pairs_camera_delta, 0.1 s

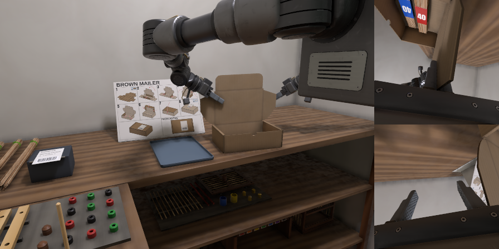R 419 -125 1154, -62 44 64, -61 23 -75, 79. L 145 -104 1036, 83 49 28, -18 -25 95, 3. Base. Camera 362, -4 -96 -26

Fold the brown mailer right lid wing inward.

R: position x=+0 y=+0 z=+0 | L: position x=+0 y=+0 z=+0 grip=-3 | base forward=+0 left=+0 turn_left=+0.0
